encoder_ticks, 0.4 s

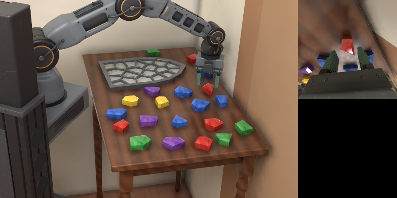R joints 50 59 62 0 59 -56, 446 -454 827, 0 -1 -100, 12 -99 1, 53. Torso joints 460. Base. Camera -1126 -833 1680, 81 31 -50, 38 -93 3
2612,2718,2750,2046,2718,1406,53,460,0,0,2048

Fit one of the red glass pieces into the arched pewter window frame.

2612,2741,2745,2046,2700,1400,53,460,0,0,2048
